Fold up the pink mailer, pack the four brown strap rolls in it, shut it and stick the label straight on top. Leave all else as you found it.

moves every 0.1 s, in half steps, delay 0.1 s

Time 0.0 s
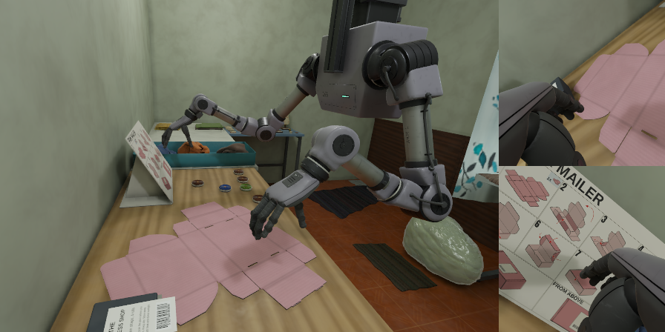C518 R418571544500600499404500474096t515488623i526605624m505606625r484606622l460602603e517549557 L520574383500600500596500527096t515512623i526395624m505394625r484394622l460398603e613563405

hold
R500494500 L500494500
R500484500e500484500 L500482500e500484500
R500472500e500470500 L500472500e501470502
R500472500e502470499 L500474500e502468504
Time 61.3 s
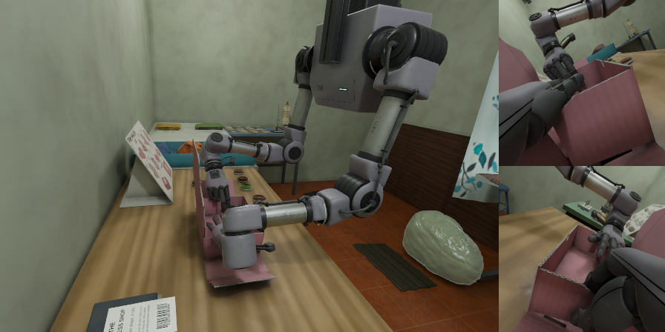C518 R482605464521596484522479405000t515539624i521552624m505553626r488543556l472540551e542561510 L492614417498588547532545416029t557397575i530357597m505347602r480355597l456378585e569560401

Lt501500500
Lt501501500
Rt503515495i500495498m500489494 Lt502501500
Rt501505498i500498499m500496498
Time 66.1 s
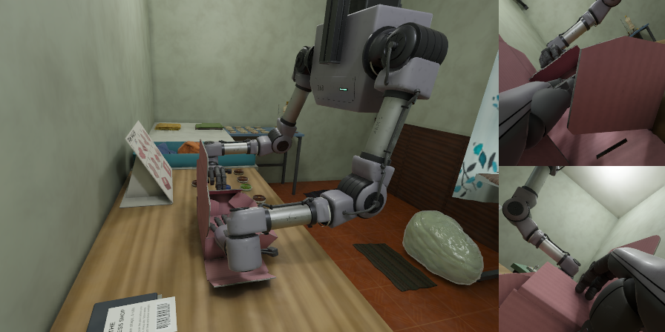C518 R477592466520562424516422440050t515513624i523578625m505578625r489540566l473538560e534558536 L492616417491589546528546416029t555396574i530357597m505347602r480355597l456378585e571560402

R506508480535500508500t500509499l500500497
R504510485536500510500i500498500m500497500r500500497
R504512489533500509500t500505500i500499500m500498500r500500497l500500498
R503510492520502506500t500503500m500499500l500501498
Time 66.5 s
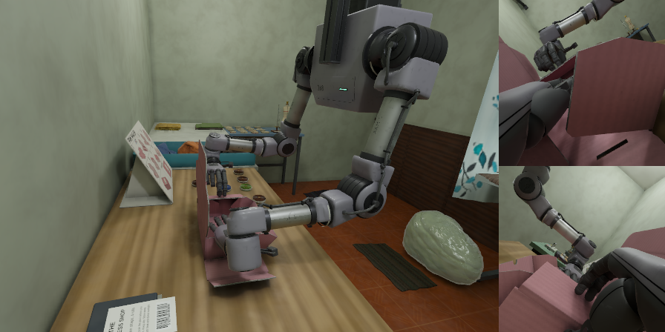C518 R478594463516580442521440423044t515517624i523575625m505576625r489540563l473538557e538560530 L492616417491589545528546416029t555396574i530357597m505347602r480355597l456378585e571560402

R502508495510502502500t500502500i500501500r500501499
Rt500501500m500500501l500501500
Rm500500501r500500502l500500501
R503510496503500501500m500501501l500499502
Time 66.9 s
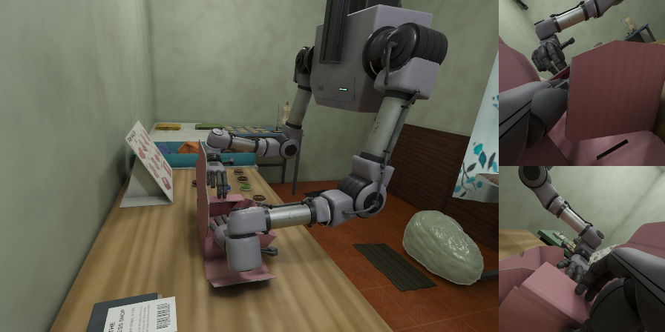C518 R478594462513586450522448417044t515517624i523576625m505576624r488541561l473539555e540561527 L492616417491589545528546416029t555396574i530357597m505347602r480355597l456378585e571560402

R511514490515498504500t500501500r500499502
R517520485528500507500r500500502l500499502
R519524484535500508500
R514526491539500508500
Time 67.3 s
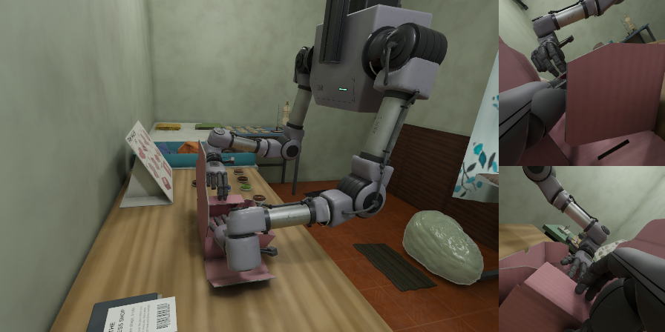C518 R478595461510590458524456413045t515516624i523576625m505577624r489540563l473538557e542561521 L492616417491589545528546416029t555396574i530357597m505347602r480355597l456378585e571560402

R510536493541500507500r500500501
R509550496538500506500t500503500i500498500m500498501
R511548499529500504500t500506499i500497500r500500499l500500499
R504514500t499500500i500501500m500500501r500499502l500500502
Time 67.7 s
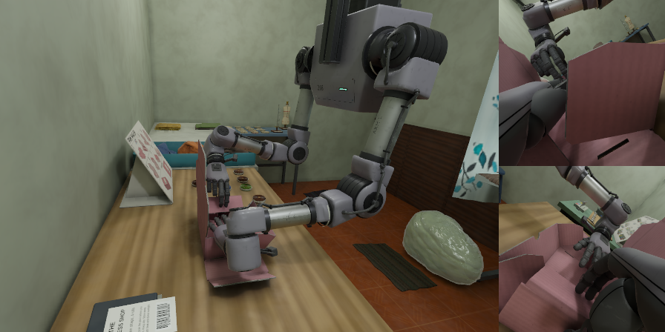C518 R479601460505598481525480405046t515516624i523577625m505578625r489541564l473537558e546561507 L492616417491589545528546416029t555396574i530357597m505347602r480355597l456378585e571560402

hold
R503504501t500499500
hold
Rt501500500
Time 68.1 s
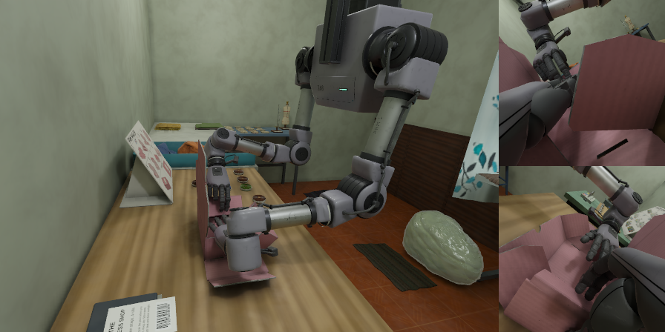C518 R480602460503599486525486404047t514516624i523577625m505578626r489540566l473537560e547561503 L492616417491589545528546416029t555396574i530357597m505347602r480355597l456378585e571560402

Rm500500499
Rt500501500m500499499
R502506504t500504500i500496500
R501510506t500505500i500501500m500500501
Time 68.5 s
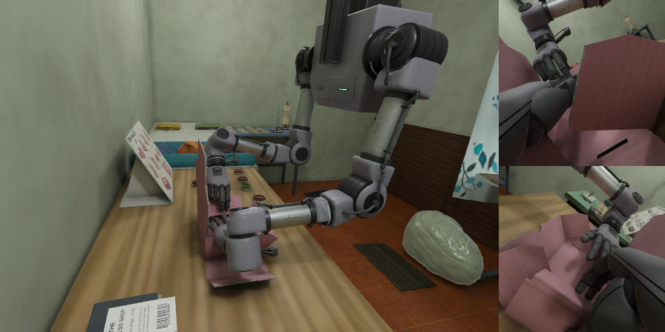C518 R480602460504599486525486404047t515515624i523578625m505578625r489540566l473538560e547561503 L492616417491589545528546416029t555396574i530357597m505347602r480355597l456378585e571560402

R502512508t500502500i500499500m500499500
R502508508t500506499i500497500m500496499r500501498l500500499
R502504508t500506499i500496500l500500498
R502502510i500496500r500500498
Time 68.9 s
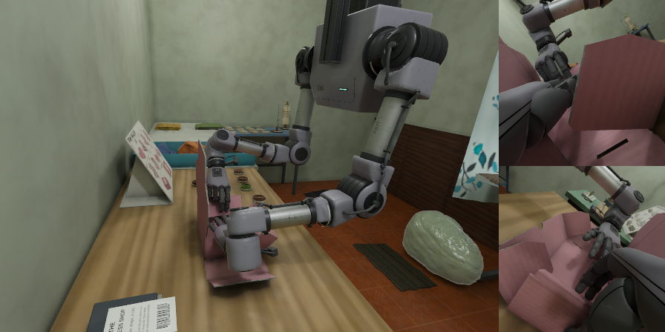C518 R480603461503599486525486404043t515519624i523577625m505578625r489540566l473538560e547561504 L492616417491589545528546416029t555396574i530357597m505347602r480355597l456378585e571560402

R502502510t501505500i500496500m500497500r500500498l500500498
R503502507t501505500m500497500
R502502508i500496500m500496500
R502502510t501504499i500495499
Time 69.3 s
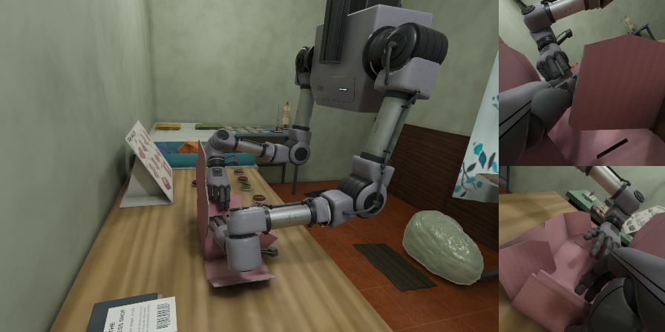C518 R479604463503599486525486404037t515523624i523575625m505575625r489541563l473538557e547561506 L492616417491589545528546416029t555396574i530357597m505347602r480355597l456378585e571560402

R503502512i500494499m500495499
R501502513
R501502513m500495499
R501502513t500502500i500496499m500496499
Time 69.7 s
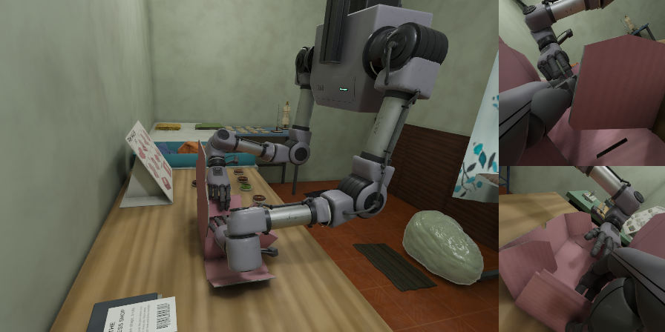C518 R480603464503599486526485404033t515526623i523574625m505575625r489541563l473538557e547562507 L492616417491589545528546416029t555396574i530357597m505347602r480355597l456378585e571560402

R500502513493500499500
R500502513482500495500
R500500513474500492500i500496500
R499500512472500491500
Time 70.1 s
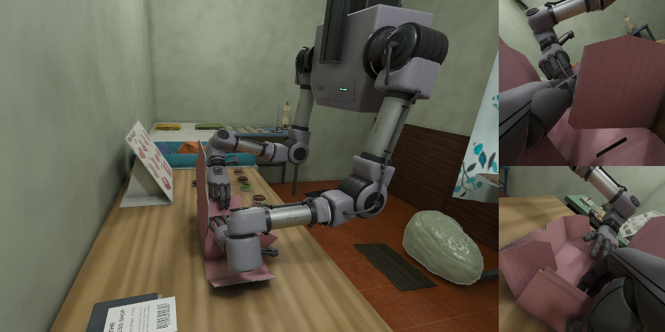C518 R480603465505598480525479406031t516528623i523574625m505574625r489541563l473538557e546562512 L492616416491589545528546416029t555396574i530357597m505347602r480355597l456378585e571560402

R500500509487502495500t500501500i500495500m500495500
R501500502510502502500
R501502497526500508500t500502500i500494499m500495499
R501504497530500508500t500503500m500495499l500501499
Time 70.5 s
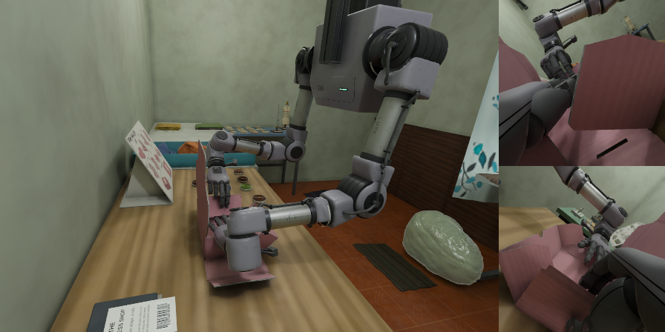C518 R480603465507596472524471407030t516528623i523573626m505573626r489541563l473538557e545562518 L492616417491589545528546416029t555396574i530357597m505347602r480355597l456378585e571560402

R502504499522500505500i500495499m500495499r500500499
R501502502
Rt500502499i500495499m500496499
R501500502500500500500t500503499 L502500504500500500500
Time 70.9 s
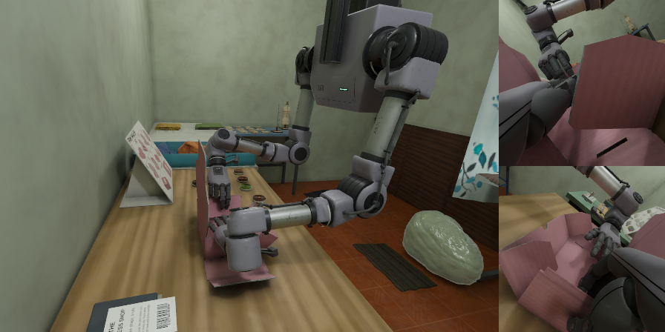C518 R480603465504599485525485404024t516531623i523570625m505570625r489541562l473538556e547562509 L492616417491589545528546416029t555396574i530357597m505347602r480355597l456378585e571560402

Rm500496499
Rt500505499m500496499 L501502502
Rt501507499i500496500r500500499l500500499
Rt501508498i500495499m500495499
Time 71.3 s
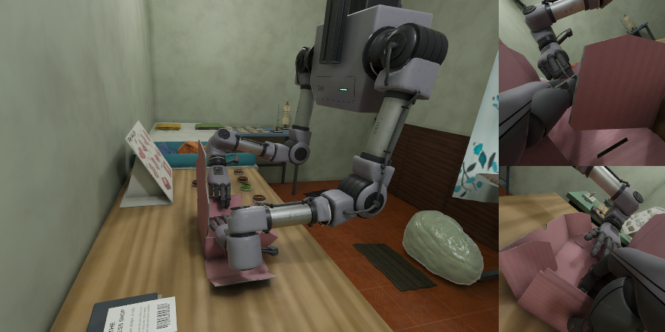C518 R480603465504599485525485404022t515531623i522568624m505568624r489541562l473538556e547562509 L492616417490589545528546416029t555396574i530357597m505347602r480355597l456378585e571561402

Rt501509497i500494499m500495499
Rt501510497i499493499m500493499
R498502501t501511497i499493499r500501499 L503506501503500496500
R496502502502500499500t501512496i499493498m500494498l500500499 L505508502506500493500
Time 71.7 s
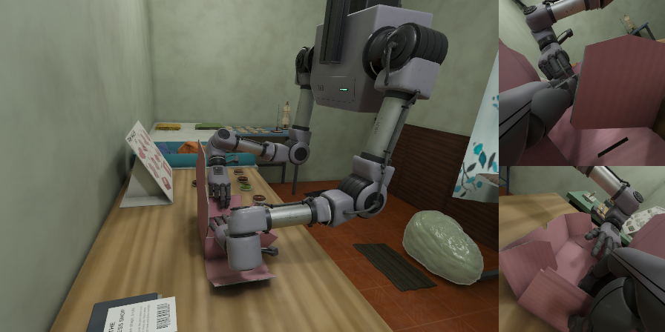C518 R480603465504599486525485404017t516533622i522566625m505566624r489541561l473538555e547562509 L492616417490589545528546416029t555396574i530357597m505347602r480355597l456378585e571560402

R496502502t501514496i499493498m500494498 L505510502506500493500
Ri499493498m500493497r500500499
Rt501515495i499493498m500493497
R500502500t502516494i499491498m500492497r500500499l500501499
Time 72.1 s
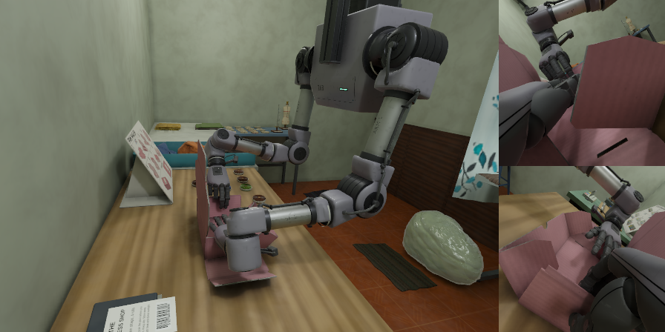C518 R479603466504599486525486404013t516535622i522563624m505564624r488542560l473538554e546562509 L492616417491588546529546416029t555396574i530357597m505347602r480355597l456378585e571560402

Rt502517494m500491497
Rt502518493i499490497m500491497r500500499
Rt502520493i499490497m500490497
Rt502521492i499489497m500489496r500500499l500500499
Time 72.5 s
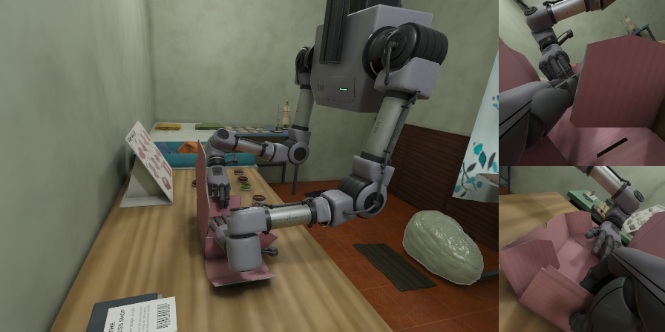C518 R479604466504599487525486404011t515536622i522562625m505563624r488542559l472539553e546562509 L492616417491588546529546416029t555396574i530357597m505347602r480355597l456378585e571560402

Rt503522491i499488496
Rm500488495r500500499
R499502498498500501500t502517493i499490497m500491496
R496500500488500497500t501506498i500497499m500497499
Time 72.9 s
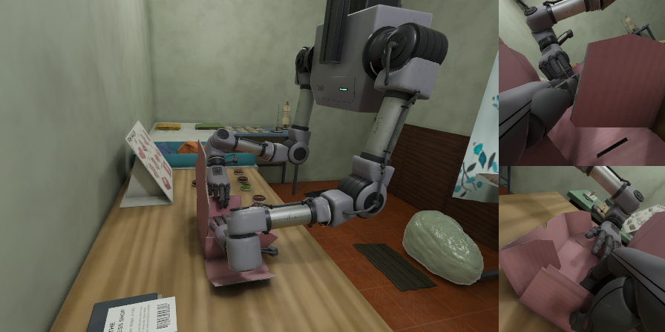C518 R479604466504599487525486404010t515537622i522562625m505562625r488542558l472539552e546562509 L492616417491588546529546416029t555396574i530357597m505347602r480355597l456378585e571560402

R491498504475500494500t500499500i500501500m500501500r500500501
R487498506467500491500
R489498505470500492500i500501500m500501500
R494504501490500498500
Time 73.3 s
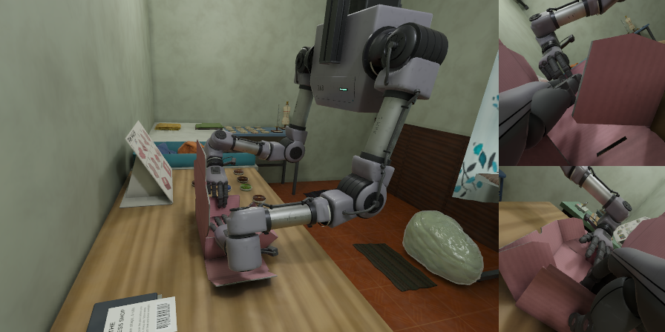C518 R478603466508596473525472407014t516535623i522563625m505564625r488542558l472539552e543562518 L492616417491588546529546416029t555396574i530357597m505347602r480355597l456378585e571560402

R499514498512500503500
R502520495523500507500m500499499
R505526496528500507500
R506534495529500504500
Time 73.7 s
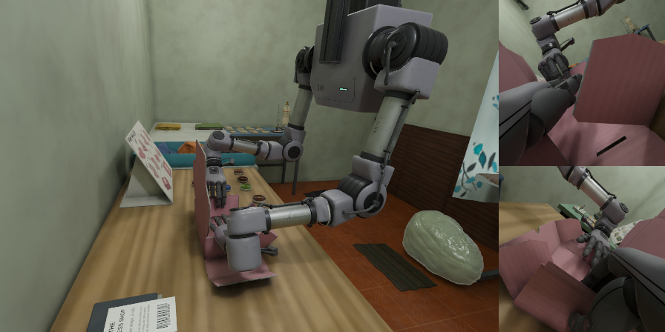C518 R476604466505596474526474407015t516535623i522564625m505565625r488542557l472539552e542561516 L492616417491588546529546416029t555396574i530357597m505347602r480355597l456378585e571560402

R507540497529500502500m500498500
Ri500499500r500499503
R507534501m500499500r500500505
R507532506507500490500t500504499r500500506
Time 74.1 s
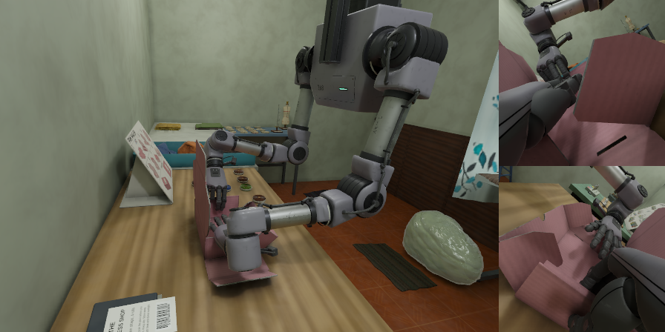C518 R476605465498599489527489404015t515533623i522564625m505563625r488542554l472539552e546561506 L492616417491589546529546416029t555396574i530357597m505347602r480355597l456378585e571560402

R507528506
R507514506499500489500r500500507
R507500506494500487500t500505499r500500507
R507498506r500499506
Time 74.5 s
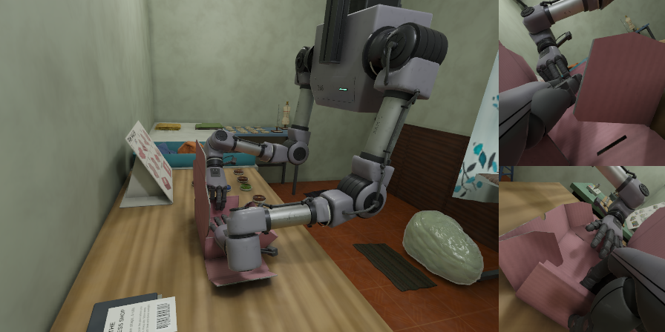C518 R476605465499599489527489404014t515534623i522563625m505563625r488542556l472539552e545561507 L492616417491589546528546416029t555396574i530357597m505347602r480355597l456378585e571560402

R505500502t500504499r500499504
R504502500
Rr500500502
Rt500497501i500499500m500499501r500499507l501498507
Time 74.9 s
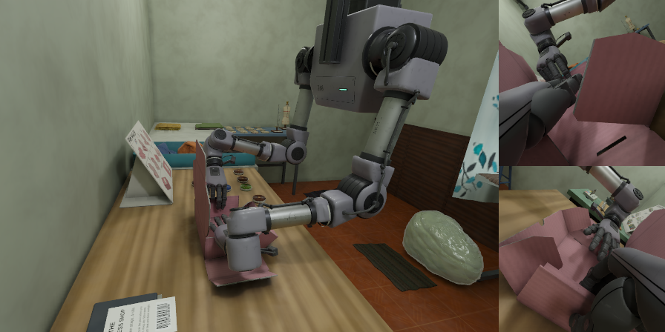C518 R477604465503599487526486405013t514535623i522563625m505564625r488541561l472539552e544562509 L492616417491588546529546416029t555396574i530357597m505347602r480355597l456378585e571561402

Rt501496501i500495500m500496500r500499505
Rt501496501m500496500
R504506500501500497500i500495500m500497500
Rt500505499i500497499m500497499r500500501
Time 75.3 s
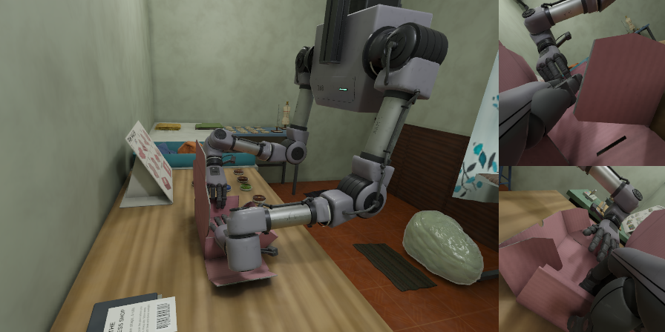C518 R477604465503599486526486405014t515531624i522560626m505561625r489540565l473537559e544561509 L492616417491588546529546416029t555396574i530357597m505347602r480355597l456378585e571560402

Rt502519494i499492497m500492496r500500499l500501498
Rt503530488i499486494m500486493r500500497l500500497
Rt504531486i499486494m500487493
Rt504531486i499488495m500489495r500500497l500500498
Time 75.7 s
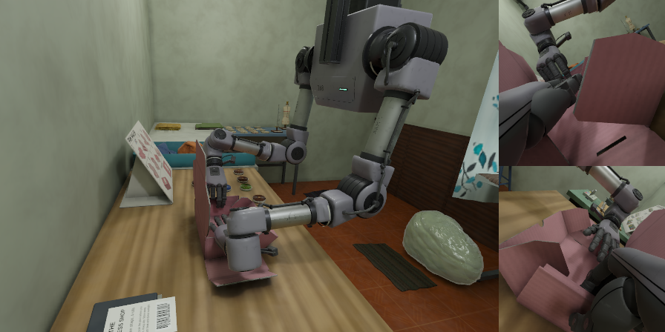C518 R477604465503599487526486405004t515536623i521555624m505556623r489541563l473538557e544561509 L492616417491588546529546416029t555396574i530357597m505347602r480355597l456378585e571560402

R503504501i499487495m500489495r500500497l500500498
R503502501497502499500l500500498
R501500502489502496500m500488494r500501497l500500498
R502498504479500492500i499486494l500501498
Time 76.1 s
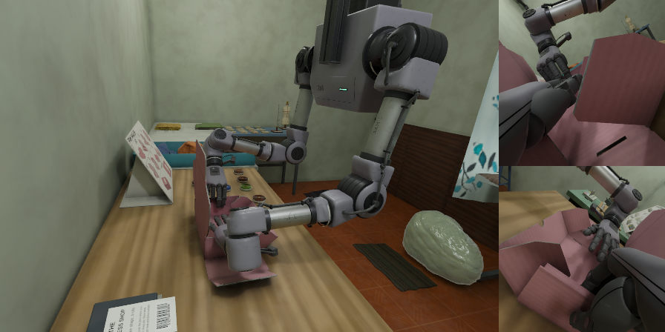C518 R477604466503599485526485405003t515537623i521555624m505556624r488541560l473537555e544561509 L492616417491588546529546416029t555396574i530357597m505347602r480355597l456378585e571560402

R500498504472500491500
R500498504472500491500r500501498l500501498
R501498502493500499500
R503500496516500506500
